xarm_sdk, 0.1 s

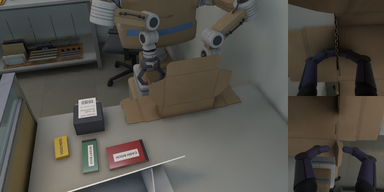R 346 -114 62, 21 0 -98, 2 -100 0, 30, tips 0 -24 130, 0 23 130. L 453 135 3, 21 0 -98, 0 -100 0, 0, tips 0 10 130, 0 -5 129. Base. Camera 1243 -341 832, -72 15 -67, 22 97 -2
right.set_servo_cartesian([345.8, -114.0, 61.6, 179.7, -12.1, 1.4])
right.set_gripper_position(204)
right.move_thumb(0.0, -23.6, 130.1)
right.move_index(0.0, 23.2, 130.2)
left.set_servo_cartesian([453.0, 135.3, 3.3, 180.0, -12.3, -0.2])
left.set_gripper_position(0)
left.move_thumb(0.0, 9.6, 130.1)
left.move_index(0.0, -4.7, 129.5)
base.move(0.0, 0.0, 0.0)

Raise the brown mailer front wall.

right.set_servo_cartesian([345.8, -114.0, 61.5, 179.8, -12.1, 1.4])
right.set_gripper_position(141)
right.move_thumb(0.0, -18.6, 130.1)
right.move_index(0.0, 18.2, 130.2)
left.set_servo_cartesian([452.8, 135.3, 0.9, 179.9, -12.0, -0.3])
left.move_thumb(0.0, -9.4, 114.2)
left.move_index(0.0, 21.4, 109.9)
base.move(0.1, 0.1, 0.0)
